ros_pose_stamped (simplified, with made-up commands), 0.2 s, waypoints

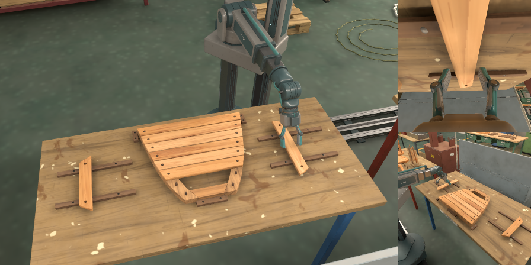R 444 535 41, 31 36 -88, -76 65 0, 60. Base. Camera 1467 807 1156, -55 -41 -73, -59 81 0
pose: {position: {x: 0.4438, y: 0.5347, z: 0.0411}, orientation: {x: -0.404, y: 0.881, z: 0.102, w: 0.225}}
gripper: {position: 0.0603}
base: {forward: 0.0000, left: 0.0000, turn_left: 0.000}

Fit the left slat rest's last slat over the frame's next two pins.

pose: {position: {x: 0.4438, y: 0.5347, z: 0.0406}, orientation: {x: -0.404, y: 0.882, z: 0.101, w: 0.223}}
